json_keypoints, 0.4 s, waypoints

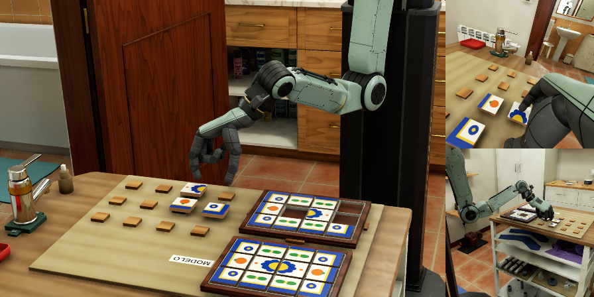R 531 -274 66, 38 1 -92, 5 -100 1, 37, tips 19 17 149, 19 95 150, 8 53 90, -14 49 80. Camera 1950 375 790, -84 -37 -39, -38 92 -5
{"arm": {"points": [484.3, -275.6, 177.0, 529.1, -245.8, 66.0, 531.9, -302.9, 66.6], "thumb": [19.3, 17.3, 148.9], "index": [19.1, 94.7, 149.9], "middle": [7.7, 52.6, 89.6], "ring": [-13.6, 48.7, 79.6]}}

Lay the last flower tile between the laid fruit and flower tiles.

{"arm": {"points": [487.1, -324.7, 166.7, 532.9, -296.3, 55.7, 535.4, -353.4, 56.8], "thumb": [19.3, 16.9, 148.9], "index": [19.1, 94.0, 149.9], "middle": [7.7, 52.7, 89.8]}}
